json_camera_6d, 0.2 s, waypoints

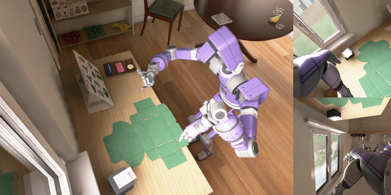R -35 -105 1297, -48 -7 -87, 24 95 -21, 71, tips 15 -12 123, 15 105 124, 6 43 75, -10 41 66. L 222 201 1143, -3 60 80, 90 -32 28, 71, tips 15 12 123, 15 -104 124, 6 -44 75, -10 -40 66. Base. Camera 1377, 3 -60 -80
{"right": {"position": [-0.035, -0.105, 1.297], "rotation": [-0.844, 0.309, 0.439, 0.240, 0.949, -0.206], "gripper": 0.071, "thumb": [0.015, -0.012, 0.123], "index": [0.015, 0.105, 0.124], "middle": [0.006, 0.043, 0.075], "ring": [-0.010, 0.041, 0.066]}, "left": {"position": [0.222, 0.201, 1.143], "rotation": [-0.424, -0.735, 0.529, 0.905, -0.324, 0.276], "gripper": 0.071, "thumb": [0.015, 0.012, 0.123], "index": [0.015, -0.104, 0.124], "middle": [0.006, -0.044, 0.075], "ring": [-0.010, -0.040, 0.066]}, "base": [0.000, 0.000, 0.000]}

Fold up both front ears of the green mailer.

{"right": {"position": [-0.090, -0.071, 1.417], "rotation": [-0.092, 0.633, 0.769, 0.315, 0.751, -0.580], "gripper": 0.071, "thumb": [0.015, -0.012, 0.123], "index": [0.016, 0.106, 0.124], "middle": [0.006, 0.044, 0.075], "ring": [-0.010, 0.040, 0.067]}, "left": {"position": [0.222, 0.201, 1.142], "rotation": [-0.425, -0.733, 0.531, 0.905, -0.326, 0.275], "gripper": 0.071, "thumb": [0.015, 0.012, 0.123], "index": [0.016, -0.106, 0.124], "middle": [0.006, -0.044, 0.075], "ring": [-0.010, -0.040, 0.066]}, "base": [-0.001, 0.000, 0.000]}
